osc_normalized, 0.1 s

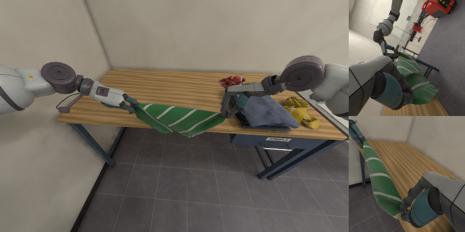R 630 -190 970, -14 19 -97, 80 60 0, 0, tips 21 47 153, 32 63 155, 5 59 153. L 626 243 967, 45 -30 -84, 20 95 -23, 0, tips 21 -48 154, 31 -61 154, 5 -58 153. Base. Head 5 45. Camera 236 7 1326, 70 6 -71, 9 -100 0

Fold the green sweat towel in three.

[0.030, 0.003, -0.064, -0.022, -0.012, 0.000, 0.99, 0.000, 0.000, 0.000, 0.000, 0.000, 0.000, 0.000, 0.000, 0.000, 0.033, -0.003, -0.070, 0.000, 0.000, 0.000, 1.00, 0.000, 0.000, 0.000, 0.000, 0.000, 0.000, 0.000, 0.000, 0.000, 0.000, 0.000, 0.000, 0.000, 0.000]
